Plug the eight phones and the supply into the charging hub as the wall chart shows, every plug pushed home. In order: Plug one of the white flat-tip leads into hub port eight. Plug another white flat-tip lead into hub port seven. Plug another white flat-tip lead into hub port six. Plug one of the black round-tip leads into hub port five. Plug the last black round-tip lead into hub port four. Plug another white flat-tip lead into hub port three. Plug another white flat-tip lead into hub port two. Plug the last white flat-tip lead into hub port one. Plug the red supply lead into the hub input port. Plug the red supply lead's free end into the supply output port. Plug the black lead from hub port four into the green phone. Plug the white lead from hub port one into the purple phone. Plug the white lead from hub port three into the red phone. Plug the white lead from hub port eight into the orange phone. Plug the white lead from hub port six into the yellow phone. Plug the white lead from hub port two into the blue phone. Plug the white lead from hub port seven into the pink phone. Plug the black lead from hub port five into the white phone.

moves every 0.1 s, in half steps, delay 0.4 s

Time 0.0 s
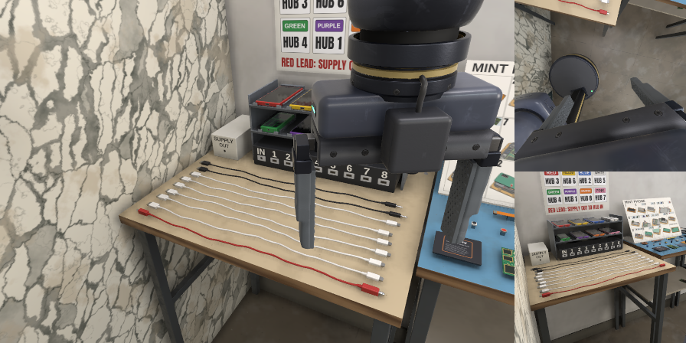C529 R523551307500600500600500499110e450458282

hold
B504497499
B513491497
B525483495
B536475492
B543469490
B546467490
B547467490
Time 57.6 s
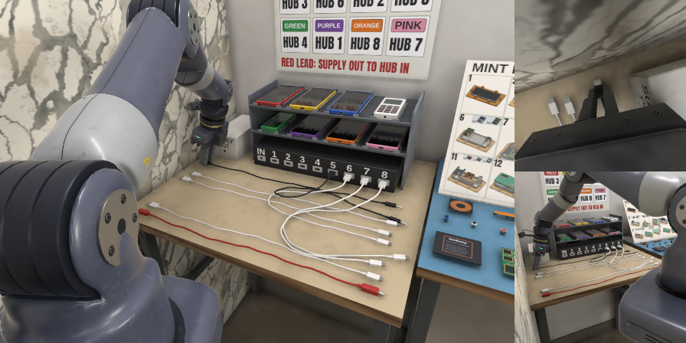C529 R453616475473595516552500586015e462516395

R526452473500536500500
R534466466500536500500
R543482461500534500500
R552490457500534500500
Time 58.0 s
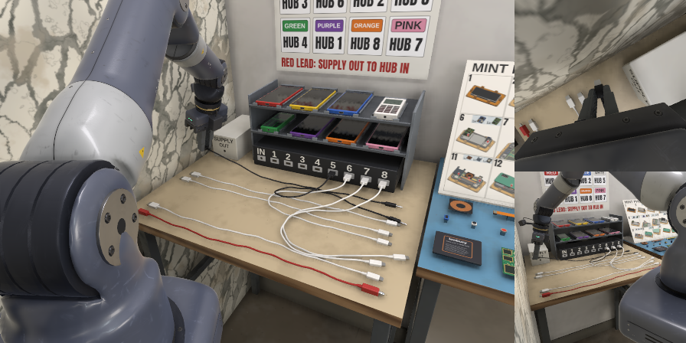C529 R455601471478595522572500570015e461500387

R560496455500536500500
R560498455500536500500
R563502454498536499500
R563506456498536499500
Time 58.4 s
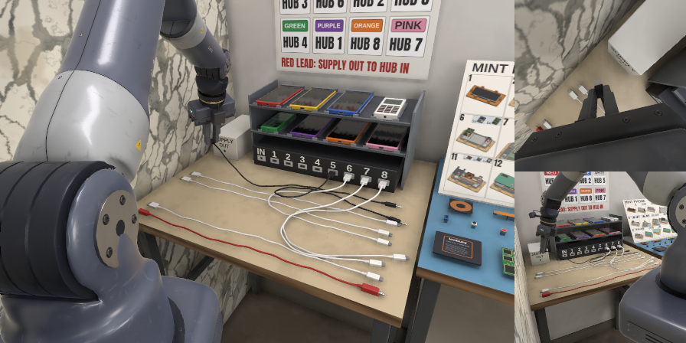C529 R462596465484595527586500551015e463492382

R569510459501536498500
R573512459501536498500
R574516462500536500500
R577518466500536500500
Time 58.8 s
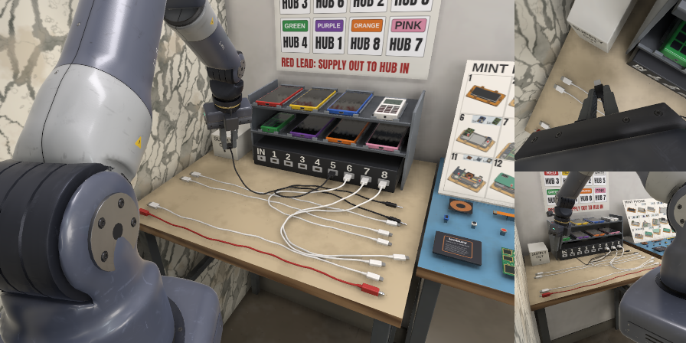C529 R477597454493595530597501522015e469485375

R581524466498536499500
R585526467499536497500
R586528468501536498500
R585526467500536500500
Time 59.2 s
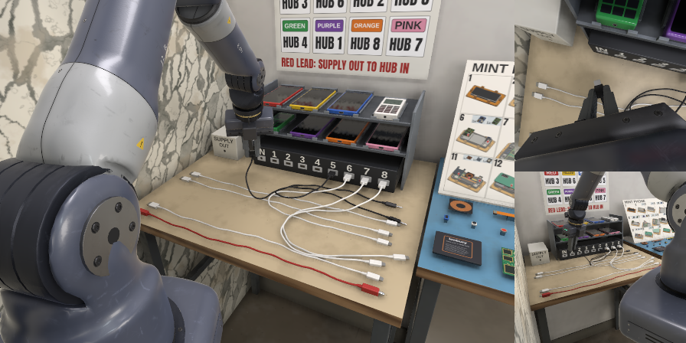C529 R491600447500595531600501499015e473484373

R585526470500536500500
R578528475501532498500
R561524491501524498500
R541518508500512500500
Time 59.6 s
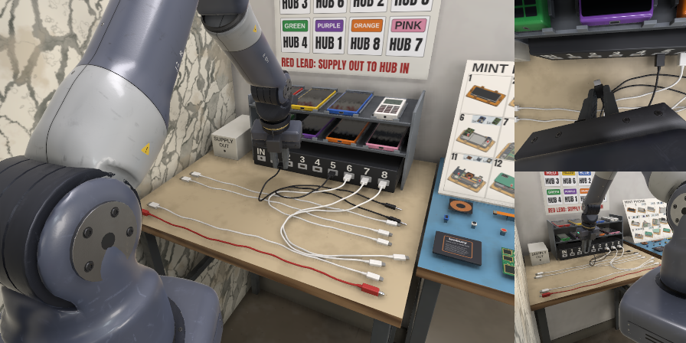C529 R510606441508595530596500472015e481487372

R521508516500504500500
R508502511
R503498506
R501498503
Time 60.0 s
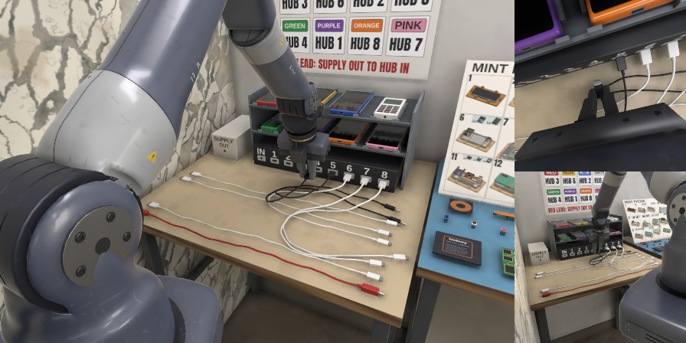C529 R526612438514595527588501452015e491493374

R502498501
hold
hold
hold
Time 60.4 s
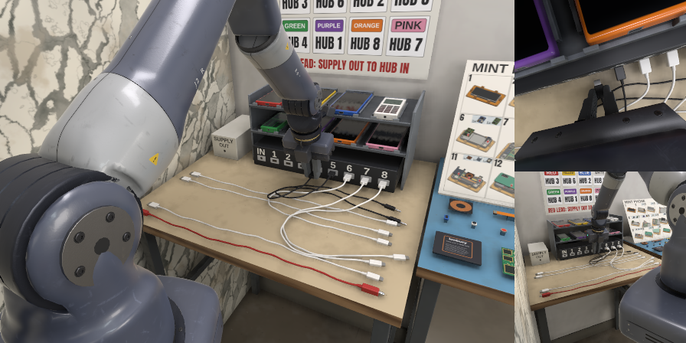C529 R527613440515595527588500452015e491495374

R502498505
R505498512
R507498513
R505498507
R505498507
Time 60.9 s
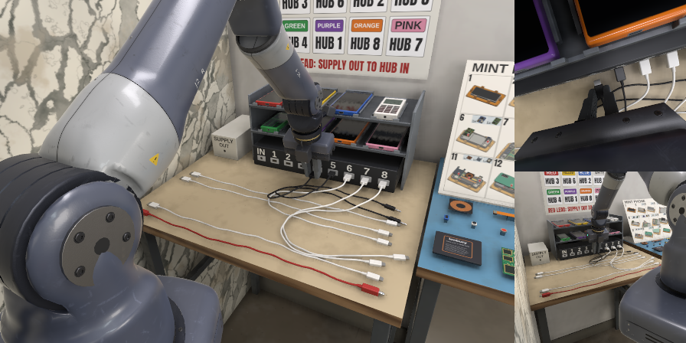C529 R528612441515595527588500452015e491495375

R505498507
R506498510
R509498514
R510498516
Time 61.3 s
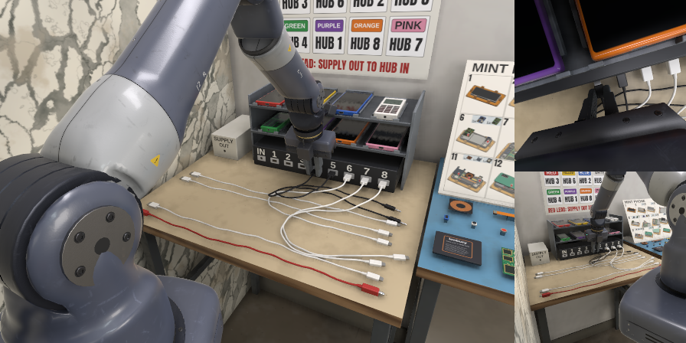C529 R529612443514595527588500452015e492497375

R510498516
hold
hold
R503498504
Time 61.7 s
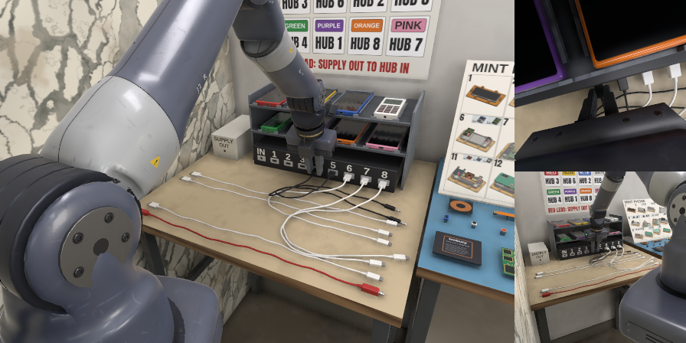C529 R530612445514596526588500452015e492498376

R501498498
R499498497
hold
hold
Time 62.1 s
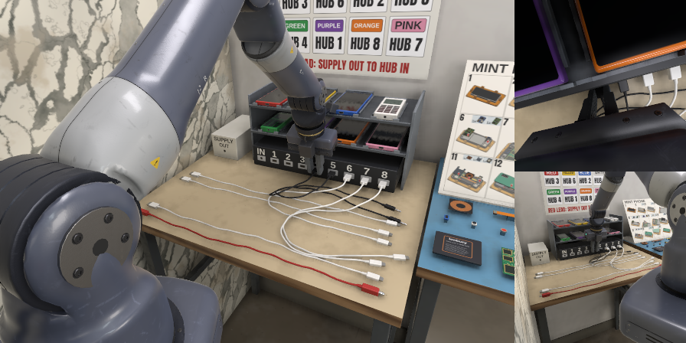C529 R530612445514596526588500452015e492499377

hold
R499498497500500500515
R499498497500500500509
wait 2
R499496497
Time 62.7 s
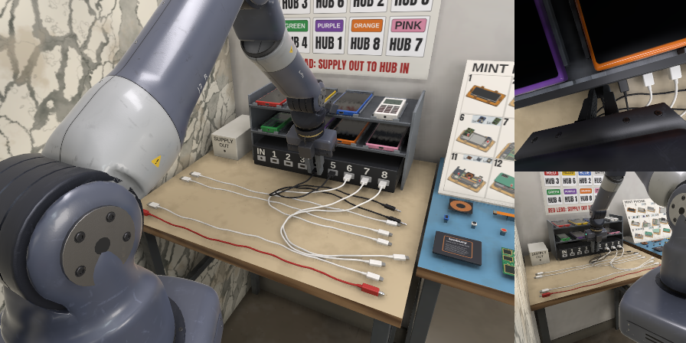C529 R530612445514595527588500452015e492498376

R495478488501498498500
R486460479500494500500
R475448469500482500500
R463450463500470500504
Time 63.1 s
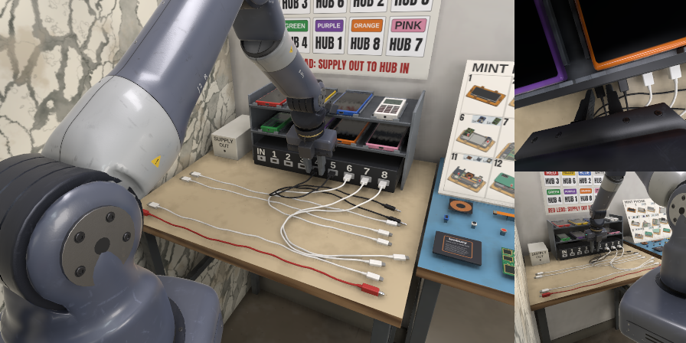C529 R530612445514595527588500452024e492498376

R447462468500466500500
R432480476500464500500
R419492483499464502500
R413498484499464502500
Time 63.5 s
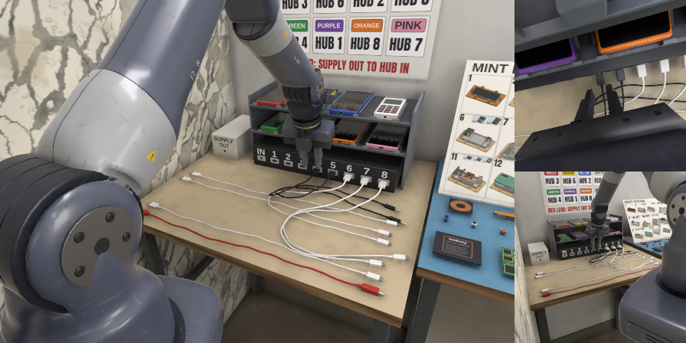C529 R526604440512595529592500460024e490491372

R413502484500464500500
R412502483500462500500
R413500484500464500500
R412502483499464502500
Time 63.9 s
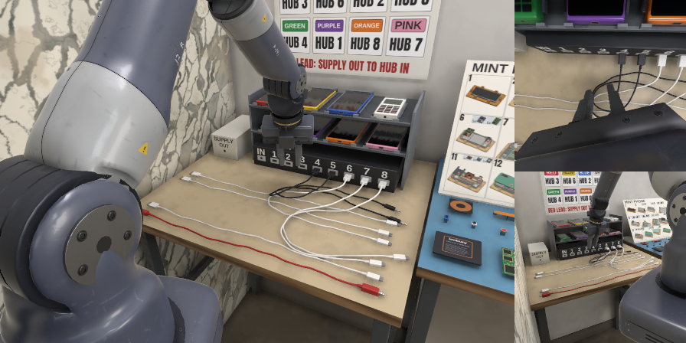C529 R511600435504595531599500486028e484482367

R414504482499464502500
R413502484502464501500
R413504484502464501500
R413506481499464502500
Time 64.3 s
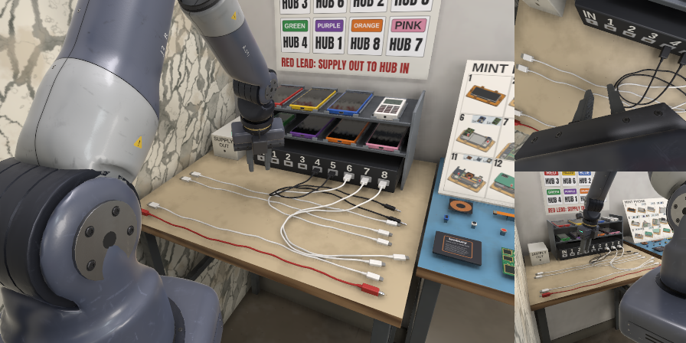C529 R492601432496595531599499514028e477478366

R414504482499464502500
R416504483500464500500
R414506482500464500500
R414508482499464502500
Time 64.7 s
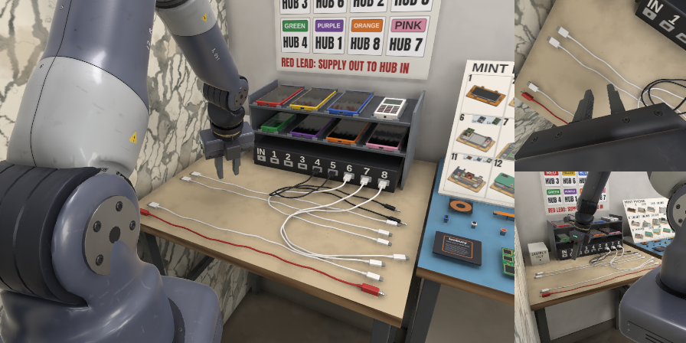C529 R473602428488595529592500540028e470476366

R417508482499464502500
R416508483499464502500
R417510486502464501500
R426516491502468501500
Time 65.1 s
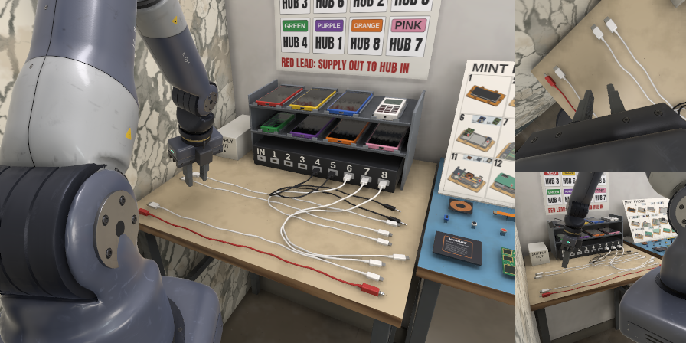C529 R451604424480595523575500566028e460476367

R446522499499474502500
R464526508499482502500
R482518509
R494508503500498500500
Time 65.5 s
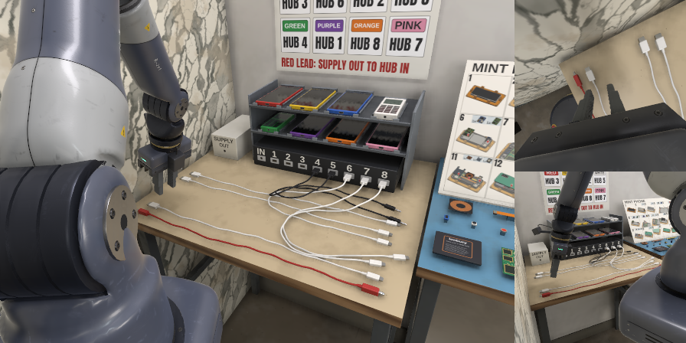C529 R436606421475595518558499582028e453477368

R497502501
R498502499
hold
hold
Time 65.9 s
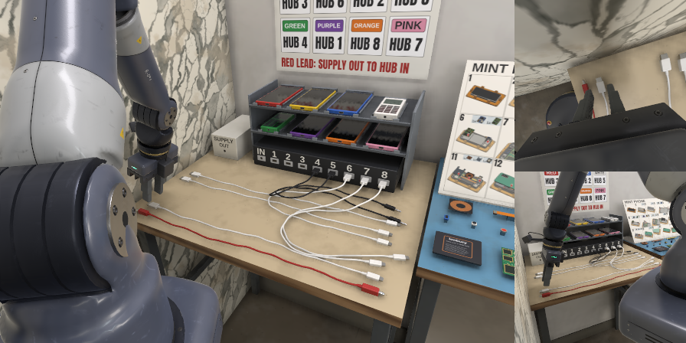C529 R429611422473595515549500587028e449481373

hold
R501512498500500500496
R501524498500502500500
R501526498
R502520496
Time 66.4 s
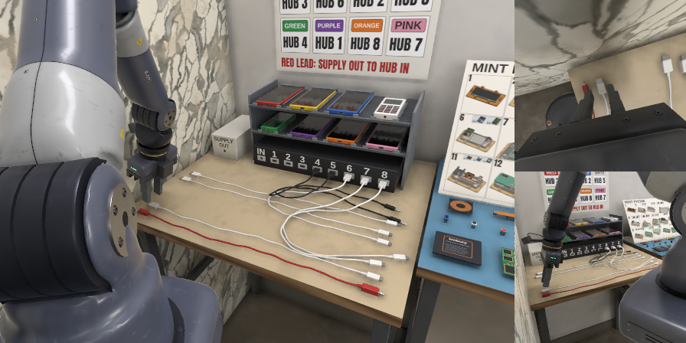C529 R428611422473595515549500587028e448482373

R501518498
R501516498
R501510498
hold
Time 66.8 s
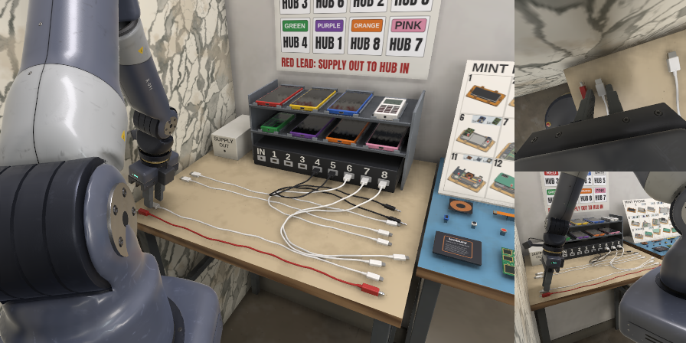C529 R428616422473595515549500587024e448484376

hold
R501504498500500500476
hold
hold
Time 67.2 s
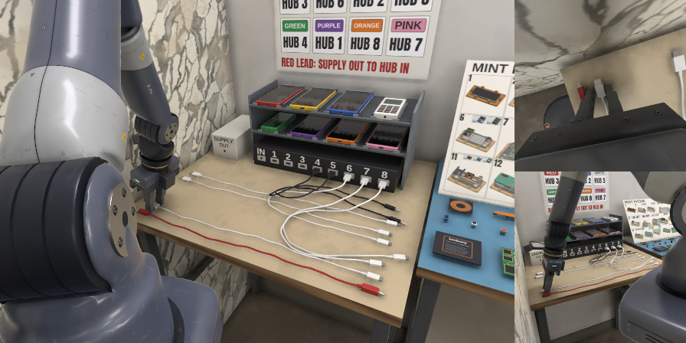C529 R428618422473595515549500587023e448486378

hold
hold
hold
hold
hold
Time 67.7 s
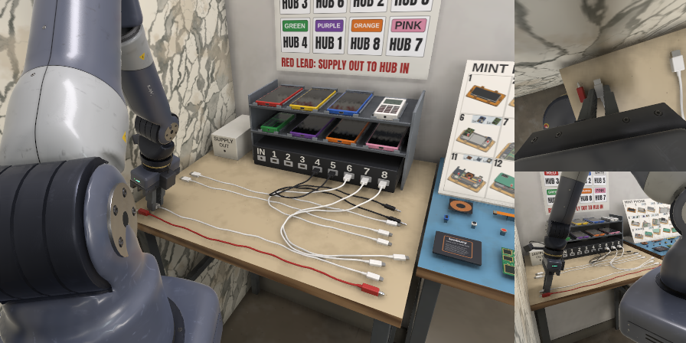C529 R429618423473595516549500587015e448486378

R505486503500504500500
R513470514500512500500
R525460534500522500500
R536462548500532500500
R541462555500536500500
R543462556500538500500
R544462554500538500500
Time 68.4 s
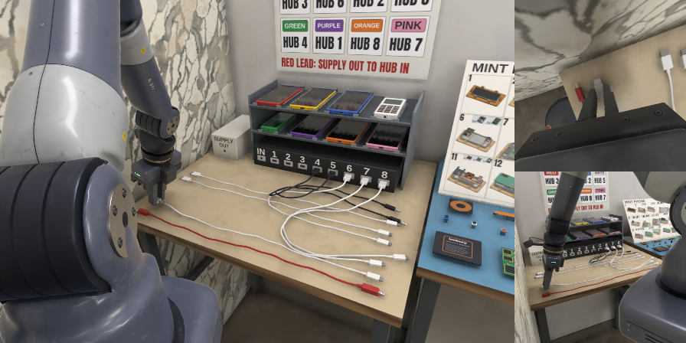C529 R431613426475595518557500582015e449484375

R545464553500538500500
R550470551500538500500
R556478545501536498500
R561486539501536498500
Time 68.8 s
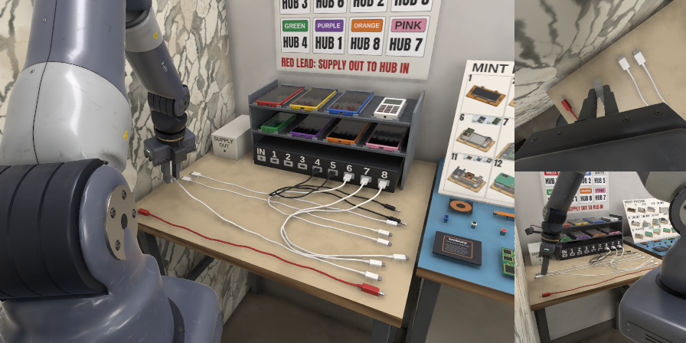C529 R440605439480595523577500563015e453482374

R566492537500538500500
R570498534500538500500
R575500530501538498500
R576500524501538498500
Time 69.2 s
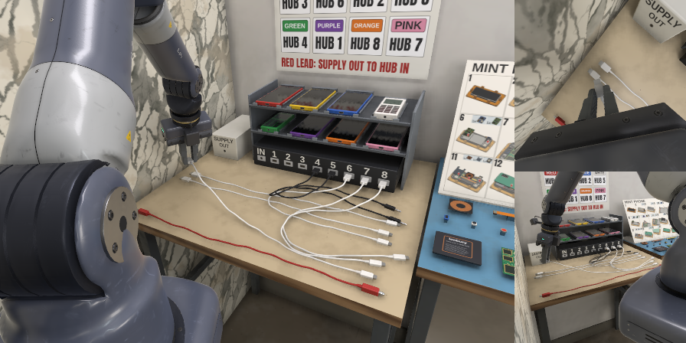C529 R450601448487595527590500543015e456482375

R577502517502536501500
R584506508503536499500
R588512496501536498500
R592516480500538500500
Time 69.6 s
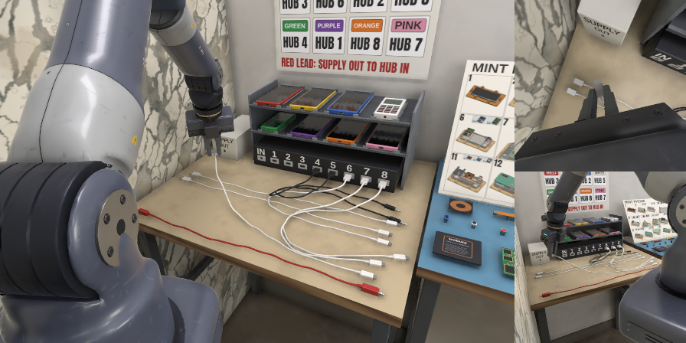C529 R465600456495595530599500515015e461486377

R595518469500536500500
R596522455501534498500
R595526448501532498500
R590526445498530499500
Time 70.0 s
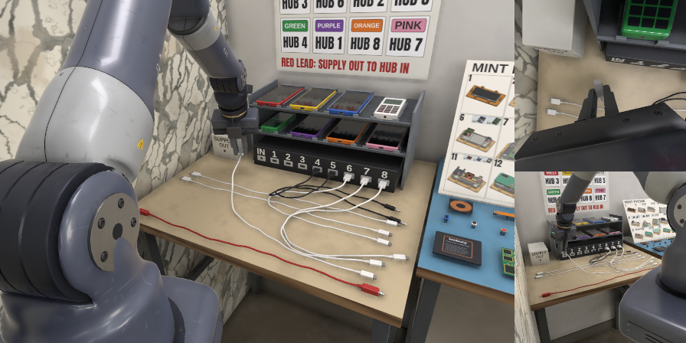C529 R487603456504595531599501484015e471489378

R584524451498528499500
R567522476500518500500
R545518501500510500500
R523510512
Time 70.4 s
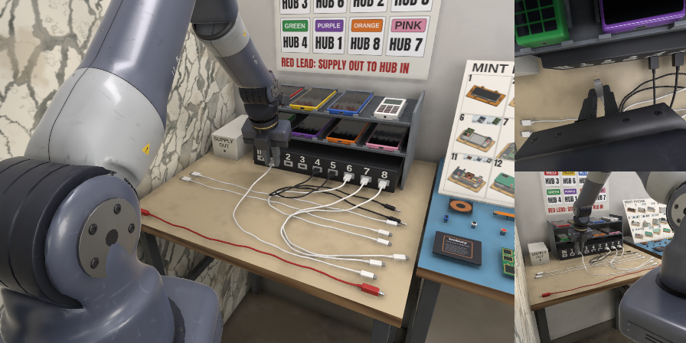C529 R507609446512595528592500460015e480490376

R511500510
R504498505
R501498503
hold
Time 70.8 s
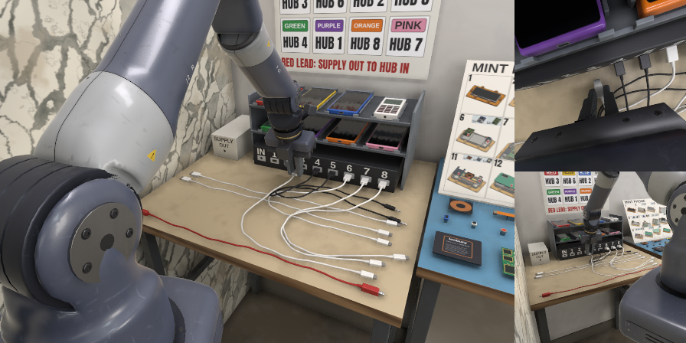C529 R518613445515595527588500452015e486494377

R500498500
hold
hold
hold
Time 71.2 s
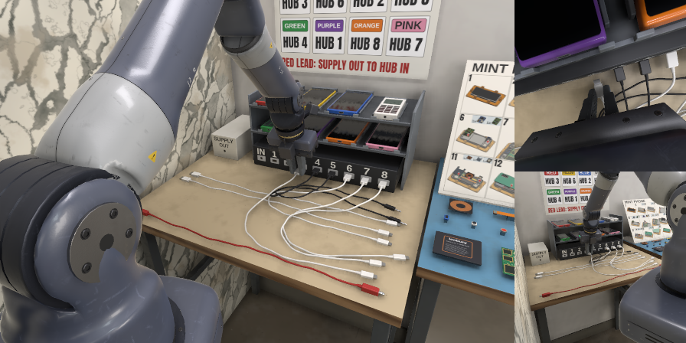C529 R519613446515595527588500452015e486495377

R501498503
R503498508
R504498509
R505498507
R505498507
R504498509
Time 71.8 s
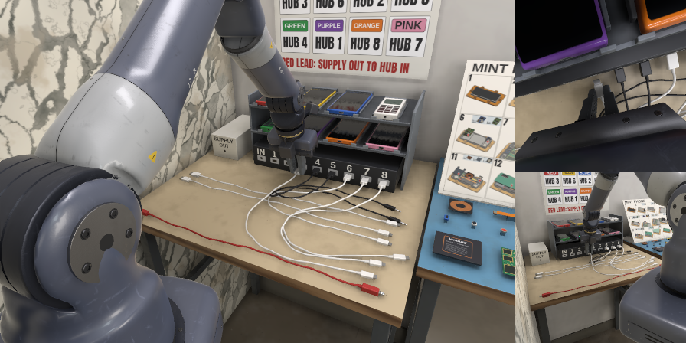C529 R519613446515595527588500452015e486495378

R506498510
R507498513
R509498514
R510498516
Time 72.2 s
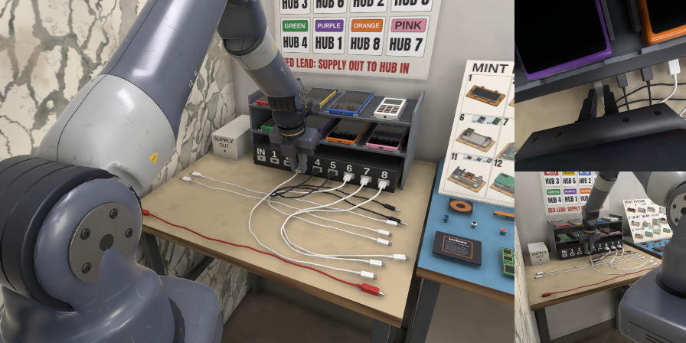C529 R520612448515595527588500452015e487497378

hold
hold
R503498504
R499498497
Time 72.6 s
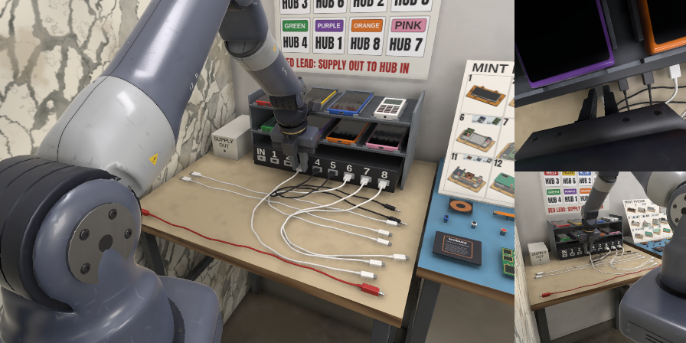C529 R521612450514596525588500452015e487498379

R497498496
hold
hold
R499498497500500500514
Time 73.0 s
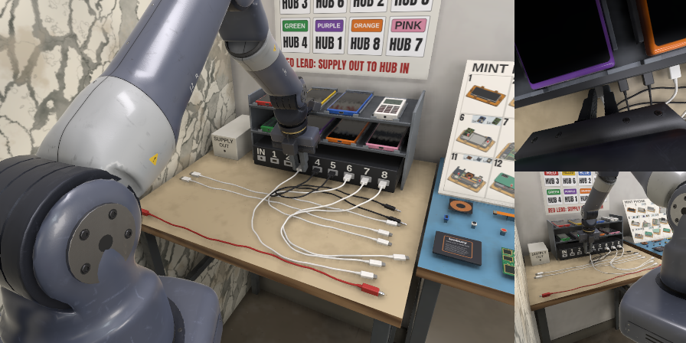C529 R521612450514595526588500452015e487498379

R499498497500500500509
hold
hold
R497488494
R490468484500496500500
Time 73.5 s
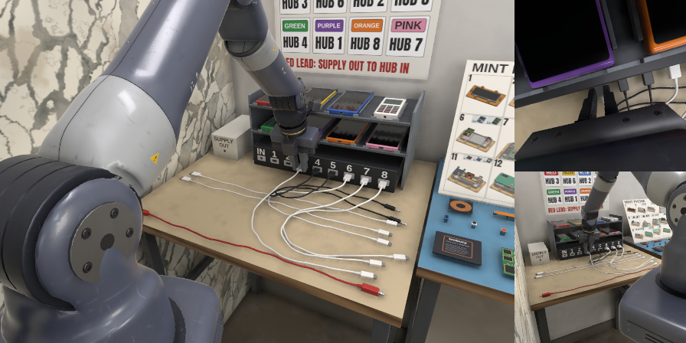C529 R521612450515595527588500452016e487498379

R483454476500486500500
R479452471500476500500
R471460474500468500500
R457470482500464500500
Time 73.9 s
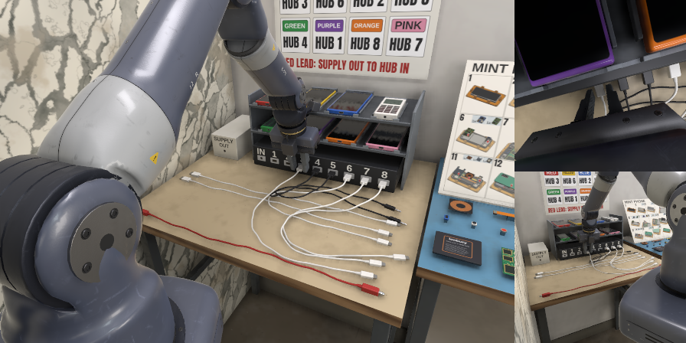C529 R520612449515595527588500452024e487497379

R446482495500464500504
R438492502499464502500
R436498505499464502500
R433500508500464500500
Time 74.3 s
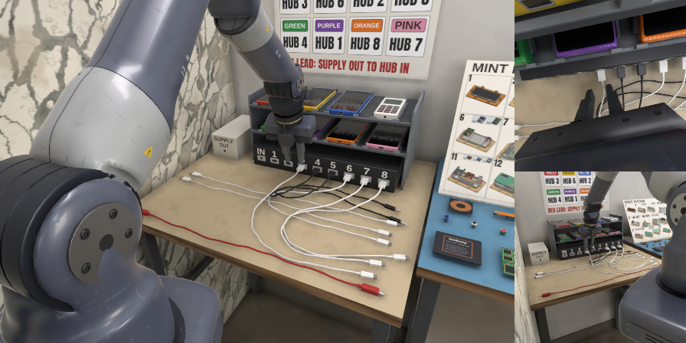C529 R516602444511595529594500467024e484488372

R432500510502464501500
R432502510502464501500
R433502508499464502500
R431502507499464502500
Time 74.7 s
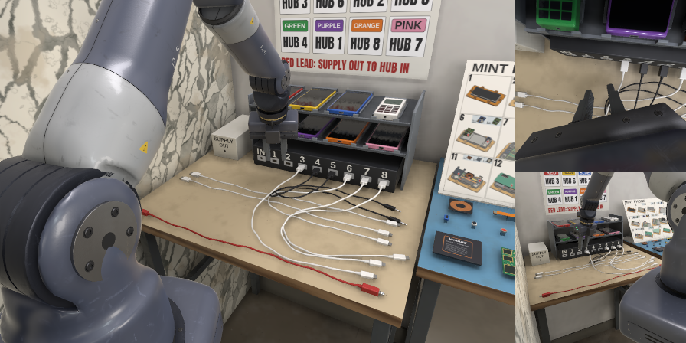C529 R503600444502595530600500493028e480484371

R434504506500464500500
R434506506500464500500
R433506508502464501500
R434504506501464503500
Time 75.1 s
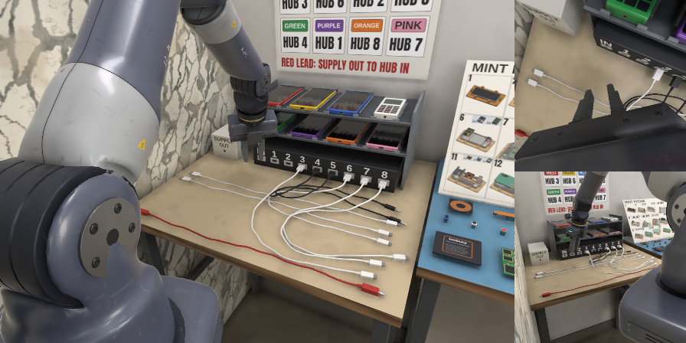C529 R486601446493595530597500524028e473484373

R432506505499464502500
R434506506500464500500
R434508506500464500500
R434508506500464500500
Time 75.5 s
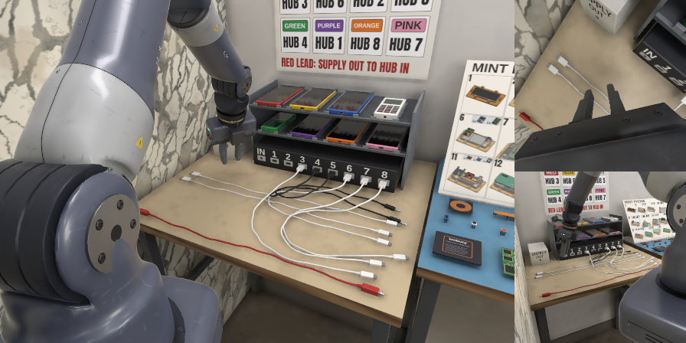C529 R473602448486595527589500546028e469485375

R438510506502466501500
R443514509502466501500
R454518510499470502500
R465524511499478502500
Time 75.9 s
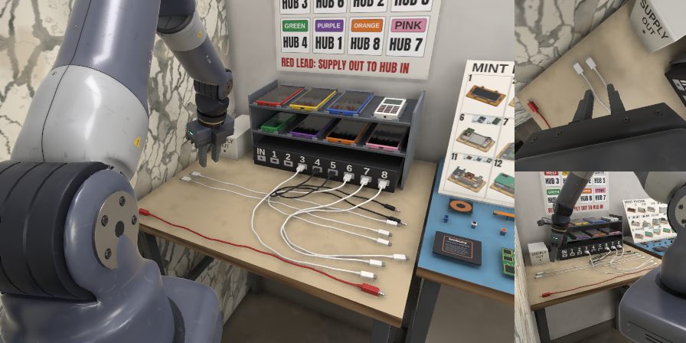C529 R457604449478595521570500571028e462488379

R477520509500488500500
R489512503
R496504500
R498502499502500501500
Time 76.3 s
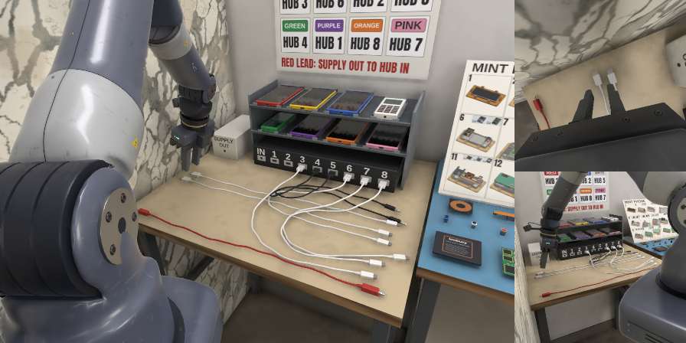C529 R445608452474595515552501586028e458494384

hold
R500500500
R500498500500500500500
hold
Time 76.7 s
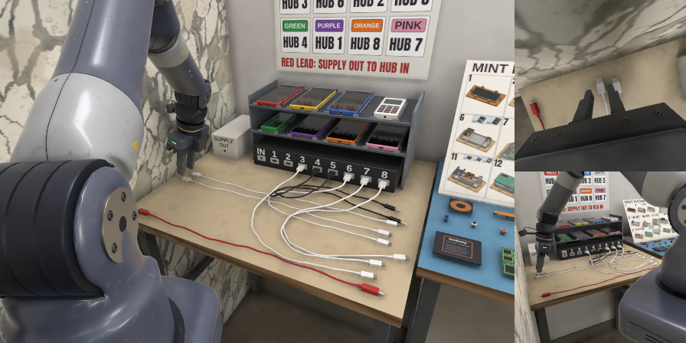C529 R443611453473595514549500587028e457495385

hold
R501510498500500500496
R501522498500502500500
R501526498
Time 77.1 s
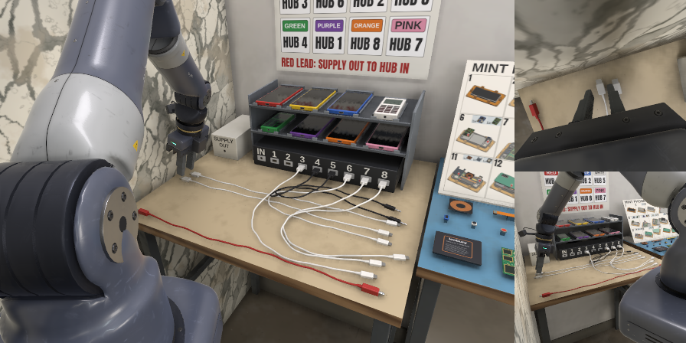C529 R442611453473595515549500587028e457495385

R500522496
R502516496
R501514498
R501510498
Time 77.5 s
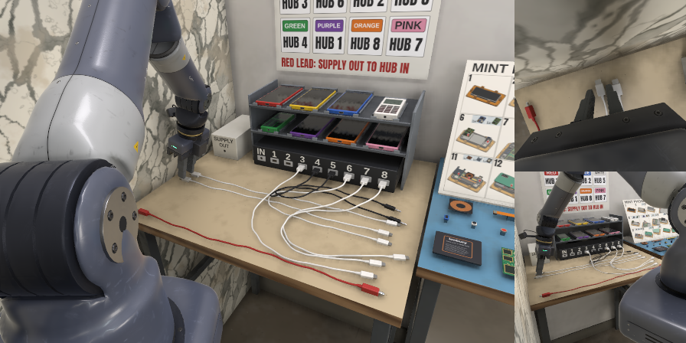C529 R442614453473595515549500587024e457497386

hold
hold
R499502497500500500476
hold
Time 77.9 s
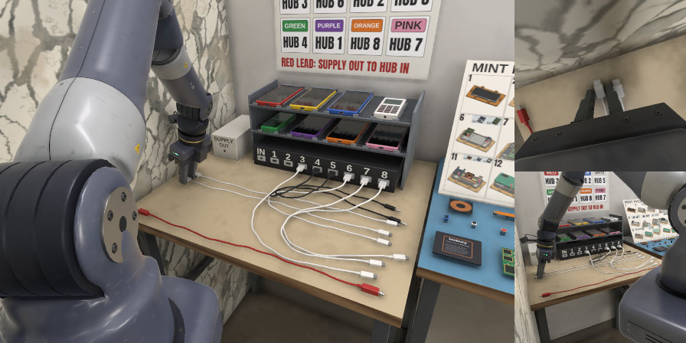C529 R443618453473595515549500587024e457500388

hold
hold
hold
hold
R504488502499504502500
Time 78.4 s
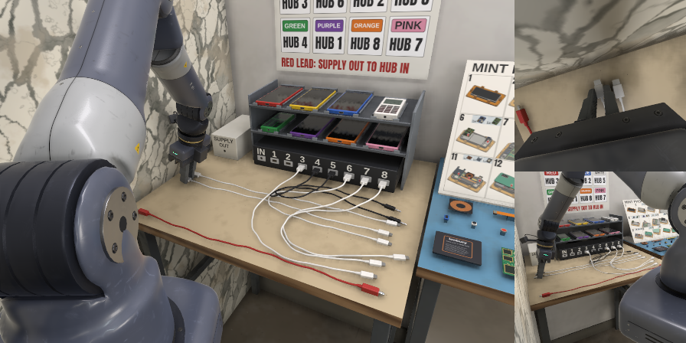C529 R443618453473595516549500587015e457500387

R510472507499510502500
R520464517500522500500
R527468526501530498500
R533472528500536500500
R536476526500536500500
R541480521501536498500
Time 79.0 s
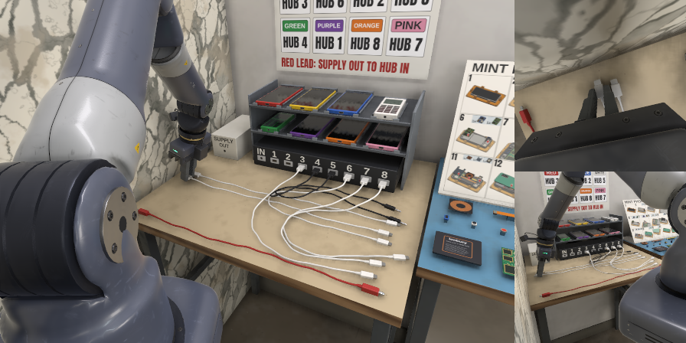C529 R444615454474595516554501584015e458497386

R543484518501536498500
R544490514500536500500
R548494512502536501500
R553498507501536498500
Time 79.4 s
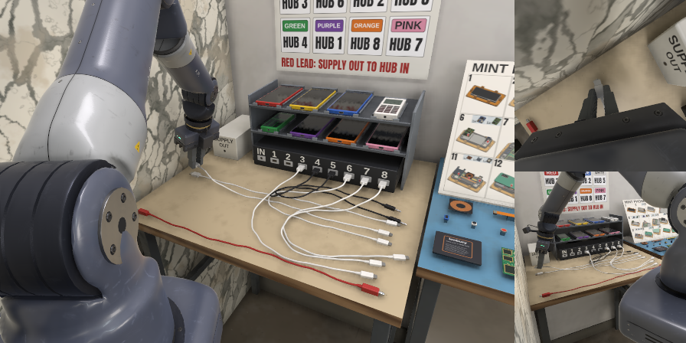C529 R450610460478595522572501570015e459496385

R554500501501536498500
R555502495500536500500
R555502490500534500500
R558500485500536500500
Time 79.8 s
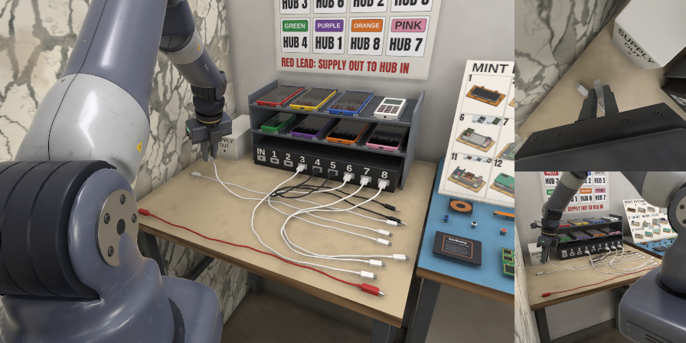C529 R461608464486595528590500545015e463496385

R559502481500536500500
R559502474500536500500
R558502471501536498500
R560504468501536498500
